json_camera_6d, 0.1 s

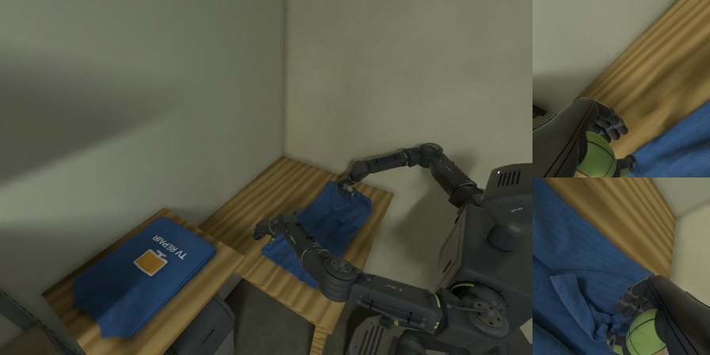R 422 93 1334, 37 75 56, -62 -25 74, 30, tips 15 24 124, 21 69 126, 4 69 125, -13 70 122, -28 72 109. L 2 263 1112, -2 78 63, 73 44 -53, 30, tips 15 -24 124, 21 -69 125, 4 -69 125, -12 -70 122, -27 -72 109. Base. Camera 1745, -2 -80 -60
{"right": {"position": [0.422, 0.093, 1.334], "rotation": [-0.695, 0.616, -0.370, -0.620, -0.251, 0.744], "gripper": 0.030, "thumb": [0.015, 0.024, 0.124], "index": [0.021, 0.069, 0.126], "middle": [0.004, 0.069, 0.125], "ring": [-0.013, 0.070, 0.122], "little": [-0.028, 0.072, 0.109]}, "left": {"position": [0.002, 0.263, 1.112], "rotation": [0.688, -0.444, 0.574, 0.726, 0.441, -0.528], "gripper": 0.030, "thumb": [0.015, -0.024, 0.124], "index": [0.021, -0.069, 0.125], "middle": [0.004, -0.069, 0.125], "ring": [-0.012, -0.070, 0.122], "little": [-0.027, -0.072, 0.109]}, "base": [0.000, 0.000, 0.000]}

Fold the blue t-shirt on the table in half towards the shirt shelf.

{"right": {"position": [0.423, 0.083, 1.327], "rotation": [-0.752, 0.578, -0.317, -0.566, -0.321, 0.759], "gripper": 0.031, "thumb": [0.015, 0.024, 0.124], "index": [0.021, 0.069, 0.126], "middle": [0.004, 0.069, 0.125], "ring": [-0.013, 0.070, 0.122], "little": [-0.027, 0.072, 0.109]}, "left": {"position": [0.013, 0.249, 1.111], "rotation": [0.719, -0.420, 0.554, 0.694, 0.478, -0.538], "gripper": 0.030, "thumb": [0.015, -0.024, 0.124], "index": [0.021, -0.069, 0.125], "middle": [0.004, -0.069, 0.125], "ring": [-0.012, -0.070, 0.122], "little": [-0.028, -0.071, 0.109]}, "base": [0.000, 0.000, 0.000]}
